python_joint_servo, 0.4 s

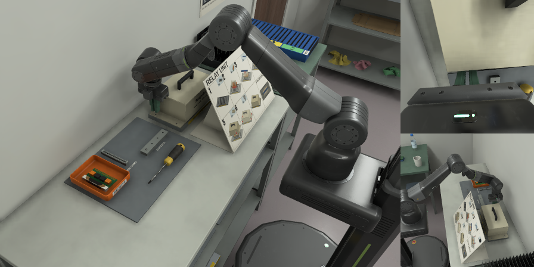R joints -9 67 52 -5 61 102, 732 21 57, 0 -7 -100, -100 1 0, 8. Torso joints 527. Base. Camera 74 901 934, 34 -66 -68, -87 -50 5
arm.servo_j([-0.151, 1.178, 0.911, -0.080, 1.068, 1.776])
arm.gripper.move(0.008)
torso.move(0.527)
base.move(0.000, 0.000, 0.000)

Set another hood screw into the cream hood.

arm.servo_j([-0.151, 1.188, 0.910, -0.081, 1.058, 1.777])
arm.gripper.move(0.000)
